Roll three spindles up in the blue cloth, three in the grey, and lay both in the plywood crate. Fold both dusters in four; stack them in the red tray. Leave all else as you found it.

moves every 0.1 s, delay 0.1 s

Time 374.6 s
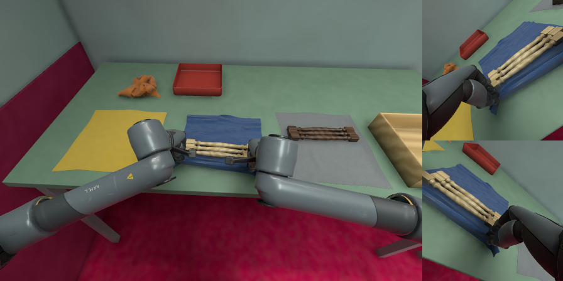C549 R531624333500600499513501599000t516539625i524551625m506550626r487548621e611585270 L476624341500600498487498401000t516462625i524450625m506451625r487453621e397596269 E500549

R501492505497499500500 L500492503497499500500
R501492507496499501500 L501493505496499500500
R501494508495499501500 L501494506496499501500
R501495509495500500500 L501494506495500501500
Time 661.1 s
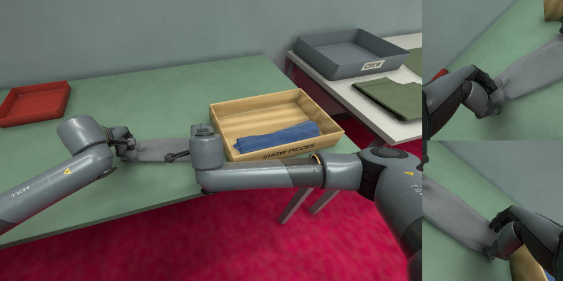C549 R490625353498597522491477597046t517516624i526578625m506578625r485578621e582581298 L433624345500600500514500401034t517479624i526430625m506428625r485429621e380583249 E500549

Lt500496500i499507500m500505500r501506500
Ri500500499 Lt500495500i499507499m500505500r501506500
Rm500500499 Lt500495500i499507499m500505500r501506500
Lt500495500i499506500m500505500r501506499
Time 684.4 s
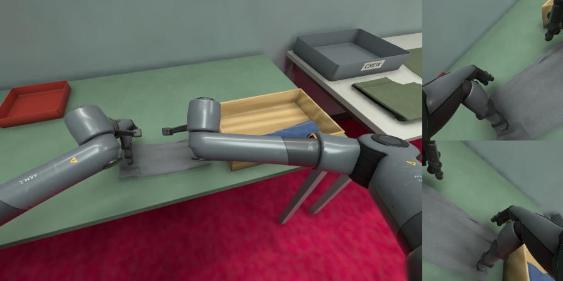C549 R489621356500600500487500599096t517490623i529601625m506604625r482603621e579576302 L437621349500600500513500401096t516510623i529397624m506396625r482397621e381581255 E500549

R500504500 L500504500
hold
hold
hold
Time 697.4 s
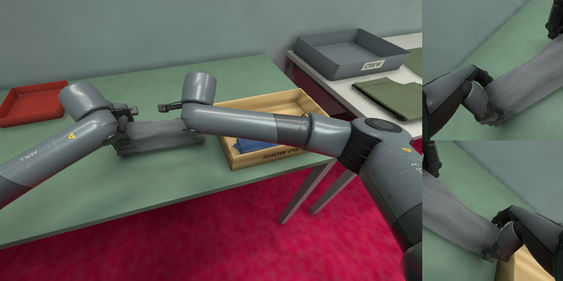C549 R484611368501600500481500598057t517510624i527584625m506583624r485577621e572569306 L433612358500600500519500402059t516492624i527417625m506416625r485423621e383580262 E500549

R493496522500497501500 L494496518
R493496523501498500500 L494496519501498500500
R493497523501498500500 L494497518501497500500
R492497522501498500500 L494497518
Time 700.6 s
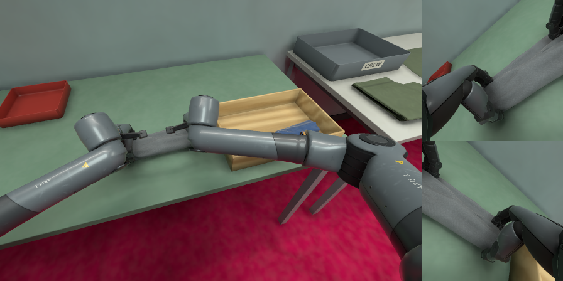C549 R485626365500600500473500596057t517510624i527584625m506583624r485577621e575576303 L434627351501600500528500404059t515492624i527417625m506416625r485423621e383585255 E500549

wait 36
L500500499
R500502499 L500501499
R500503499 L500502499
R501504499 L501503499
R501503499 L501503499
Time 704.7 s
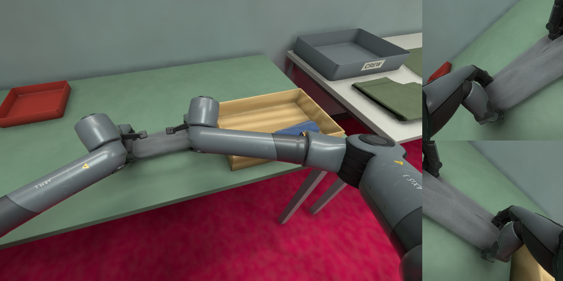C549 R485627365500600500473500596057t517510624i527584625m506583624r485577621e575577303 L434627350501600500528500404059t515492624i527417625m506416625r485423621e383585255 E500549

L500501499
R500500499
hold
hold
hold
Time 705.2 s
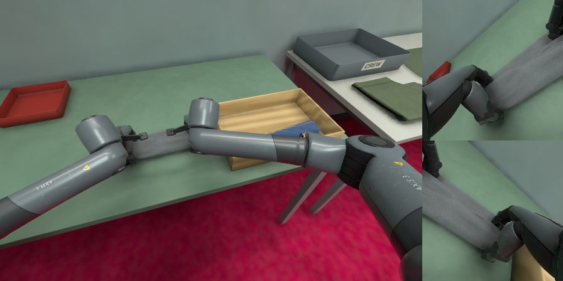C549 R485628364500600500473500596057t517510624i527584625m506583624r485577621e575577303 L434628350501600500528500404059t515492624i527417625m506416625r485423621e383586255 E500549

L500500500
Rt500506500i500497500m500499500r500505500 Lt502490500i500504500m500501500r500496501
Rt500496500i501505500m500507500r499513500 Lt502501501i501494501m500494500r499487501
Rt500489500i501511500m500512500r498517500 Lt502509500i501488500m500489500r498483500
Rt500487500i501511500m500512500r499514499 Lt501512500i501488500m500489500r499486499
Rt500491500m500506500 Lt500509499i501493499
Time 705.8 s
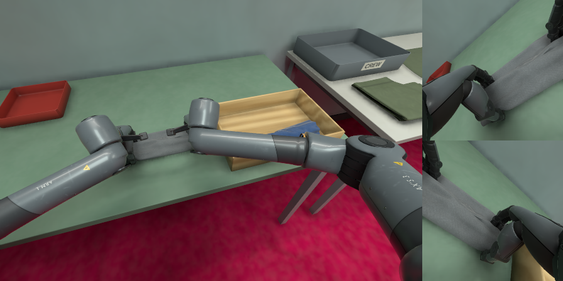C549 R485628365500600500473500596073t517503624i528592625m506592625r483592622e575577303 L434628350501600501528500404072t517497624i528408625m506408625r483408622e383586255 E500549

Rt500497500m500502500
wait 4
Lt500499500
hold
hold
hold
R500498500 L500498500
R500497501e500495502 L500496501
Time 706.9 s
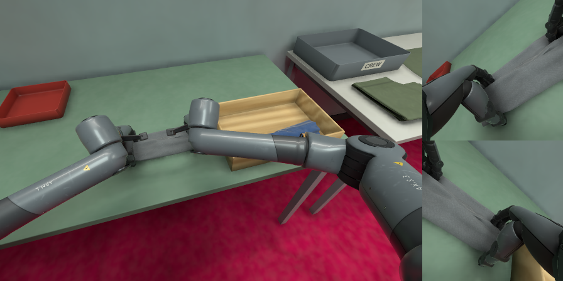C549 R485628365500600500472500596082t516497624i528596625m506596625r483596621e575577303 L434628350501600501528500404082t517502623i528404625m506404625r483404621e383586255 E500549

R500494502 L500494502
R499491502 L500492502
R499488502 L500489502
R499488502 L499487502
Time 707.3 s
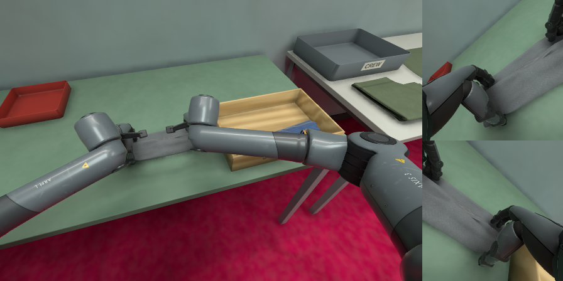C549 R485625365500600500472500596082t516497624i528596625m506596625r483596621e575575303 L434626351501600501528500404082t517502623i528404625m506404625r483404621e383585256 E500549

R500492501 L499492501
L500497500
hold
hold
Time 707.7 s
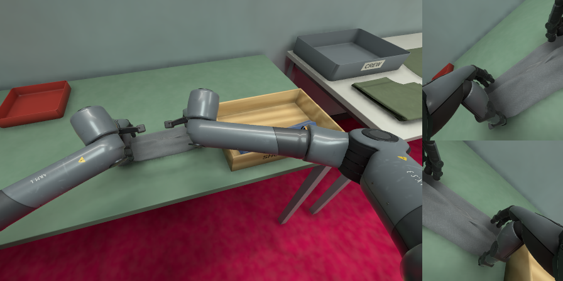C549 R484622366500600500473500596082t516497624i528596625m506596625r483596621e575574304 L434622351501600501528500404082t517502623i528404625m506404625r483404621e383584256 E500549

R500499502499500500500t500502500i500498500m500497500r500496500 L500499501499501500500t500497500i500504500m500502500r500503500
R499497504497500499500t500508500i499493500m500492500r501491500 L499497503497501500500t500491500i499509500m500508500r501509500
R498494507495500499500t500511500i499489500m500488500r501487500 L497493507495500499500t500488500i499513500m500512500r501512500
R497491510493500498500t500511500i499489500m500488500r501487500 L496491510493500498500t500488500i499513500m500512500r501512500
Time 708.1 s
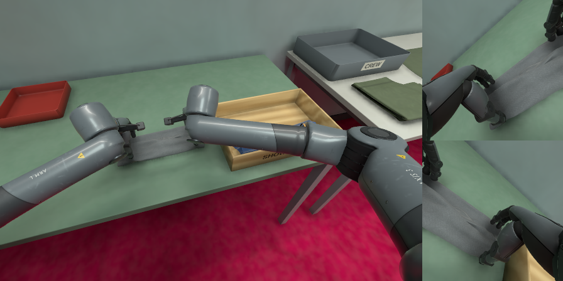C549 R484621367501600497473503596072t517502624i528591625m506590625r484590621e573573305 L434621352501600498527497404070t517496624i527411625m506409625r484410621e383584258 E500549

R496490513491500497500t500510500i499489500m500490500r500495500 L495490512491500498500t500490500i499505500m500511500r500505500
R496490514490500497500t500503500i500496500m500495500r500495500 L494489514489500498500t500496500i500505500m500505500r500505500
R495492515490500497500t500502500i500496500m500497500 L494491515489501497500t500497500m500504500r500504500
R495494516490500497500t500502500 L495494515489501497500t500499500m500501500
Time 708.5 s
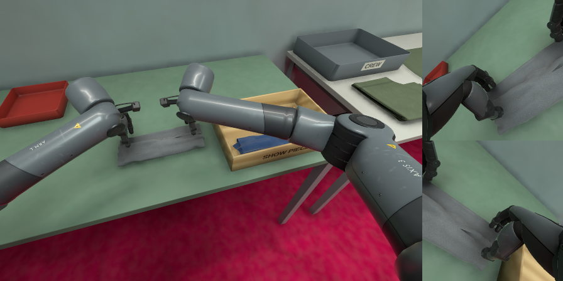C549 R483617372505598483473518595051t517512624i527580625m506579625r484580621e566569308 L431617357504598483527483405049t517486624i527420625m506420625r484419621e385581266 E500549

R496497514490500497500t500503500 L496497513490500497500t500494499i500504499m500503499
R497499512491500498500i500498500m500499500 L496499511491500497500t500499500i500501500m500501500
R498499508494500499500t500506499i500496499m500498499 L497500508494500498500i500499500
R499499505497500499500t500501500i500500499m500500499 L498499505497500499500m500499500
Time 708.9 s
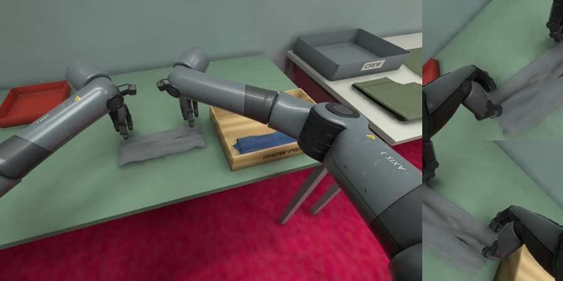C549 R481616377508595469474532591047t517515624i526577625m506578625r485578621e554564310 L430616362509595469525467409043t517483623i526423624m506423625r485422621e389580274 E500549

Ri500501500m500501500 L500499502
hold
hold
R500501500
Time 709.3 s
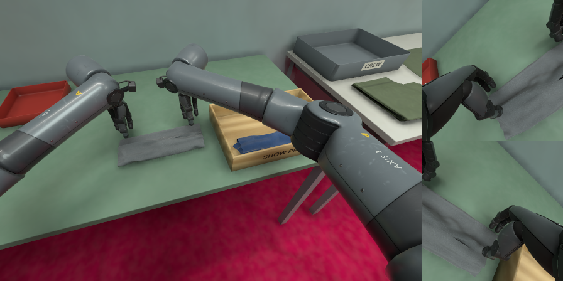C549 R481616378509594467474534590046t517515624i526578625m506578624r485578621e550563310 L430616363509594467525466409046t517484624i526422624m506422624r485422621e390579276 E500549

Rt500503500i500497500m500497500r500498500 Lt500497500i500502500m500503500r500503500
R500501499t500505500i500495500m500495500r500495500 L500501499t500495500i500504500m500505500r500505500
R500502499t500505500i500495500m500495500 L500503499t500495500i500504500m500505500
R501504499t500505500i500495500m500495500r500495500 L501504499499500500500t500496500i500504500m500505500r500505500
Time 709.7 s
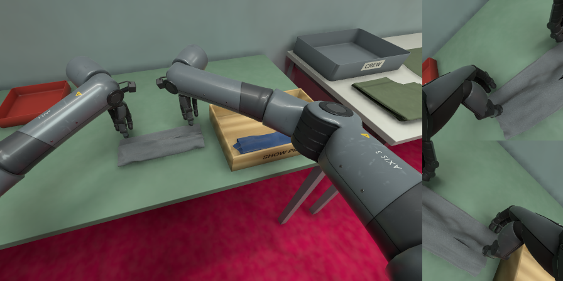C549 R481616378509594467474534590039t517519624i526574625m506575624r485575621e550563310 L430616363509594467525466409039t517481624i526425624m506425624r485425621e390579276 E500549

R501505498499500500500t500505500i500496500m500495500r500496500 L502505498t500496500i500504500m500505500r500505500
R501505498t500502500i500499500m500499500r500496500 L502505498i500504500
R500505498i500499500m500499500r500499500 L501505498t500499500i500499500m500501500
R500505498500500499500t500503499i500498500r500499500 L501504498t500495499i500502500m500501500
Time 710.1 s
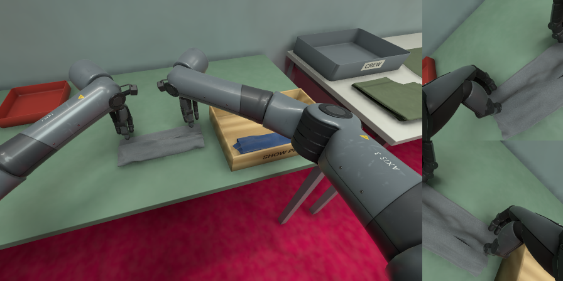C549 R481618377509594466474535590031t517523624i526570625m506571624r485570621e551564310 L430618362509594466525465410030t517477624i526429624m506431624r485430621e391580276 E500549

R501505498t501507498i500496499m500498499 L502505498t500500499i500499500m500499500
R501505498t500501500i500499500m500499500 L502505498499499500500t500495499i500503500m500501500
R501505499i500501500 L501505498t501491498i500505499m500503499
R501505499499500500500 L501505498t501487498i499507499m500505499
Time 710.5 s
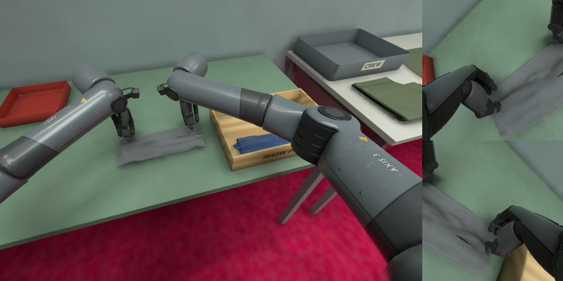C549 R481621376510594466474535590026t517526623i525568624m506569624r485570621e551565309 L431621362509593466526464410026t517473623i526430624m506431624r485431621e391581275 E500549

R501505498 L501506498t500504501i500500501m500499500
R501505498 L501505498i500497501
R501505499 L501505499m500497501
R500505499 L502505499
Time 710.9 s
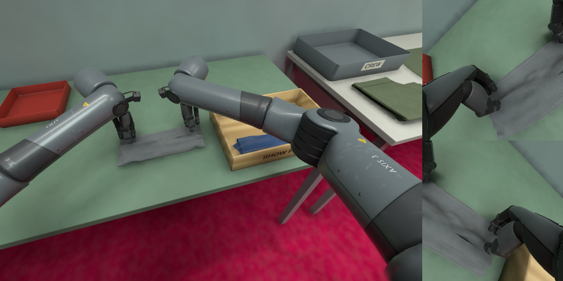C549 R482623376510593466474536590028t517525624i526569625m506570624r485570621e551566309 L431623361509593466526464410025t517473623i525432625m506431624r485431621e391582275 E500549

R500505499 L501505499
R500505499 L501505499
R501504498e502499501 L501504497
R501503496 L501503496
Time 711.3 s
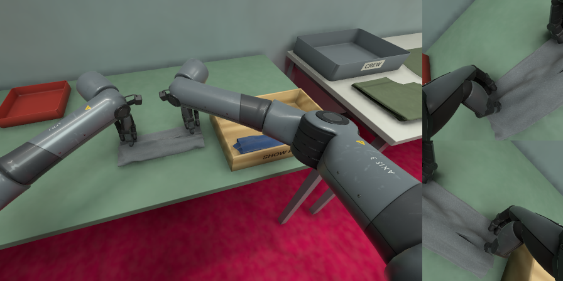C549 R482625375510593466474536590028t517525624i526569625m506570624r485570621e551567309 L432625360509593466526464410028t517475623i526431625m506431625r485431621e391583274 E500549

R502501495 L501501496
R501500495 L501500495
R502500495 L501500494
R502500494 L501500495e496497497
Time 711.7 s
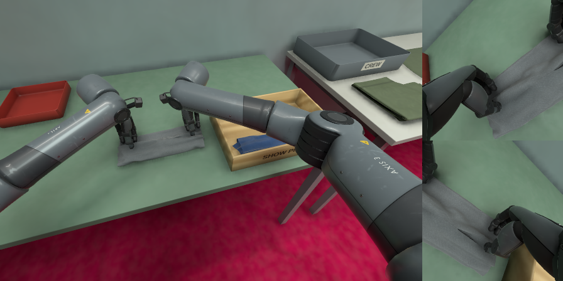C549 R482626373510593466474536590028t517525624i526569625m506570624r485570621e553568309 L432626358509593466526464410028t517475623i526431625m506431625r485431621e390583273 E500549

R502500494 L501500495
R501500495 L502500495
R501500496 L502500496
L501500497
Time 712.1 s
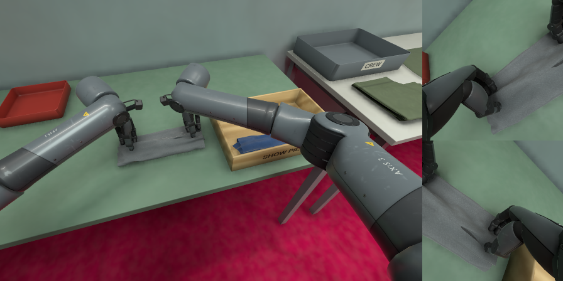C549 R483626371510593466474536590028t517525624i526569625m506569624r485570621e556568309 L433626356509593466526464410028t517475623i526431625m506431625r485431621e389582271 E500549

R501500499
R500500499
hold
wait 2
L499499502
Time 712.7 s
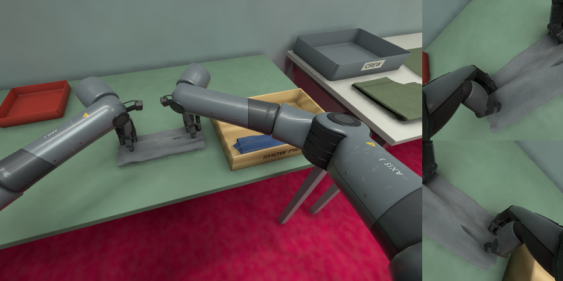C549 R483626371510593466474536590028t517525624i526569625m506570624r485570621e557568309 L433626356509593466526464410028t517475623i526431625m506431625r485431621e389583271 E500549

L499499505
R500500501 L499500506
L499501505
L499500503
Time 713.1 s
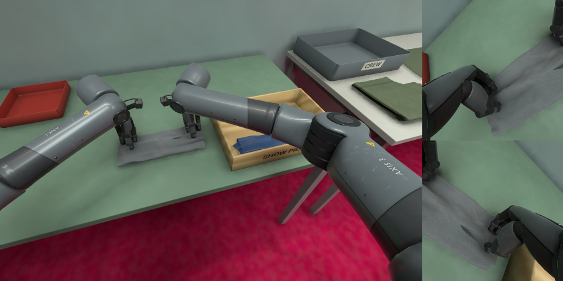C549 R483626371510593466474536590028t517525624i526569625m506569624r485570621e556568309 L432626358509593465526464410028t517475623i526431625m506431625r485431621e389582272 E500549

hold
hold
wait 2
L500501500
R500501500 L500502500
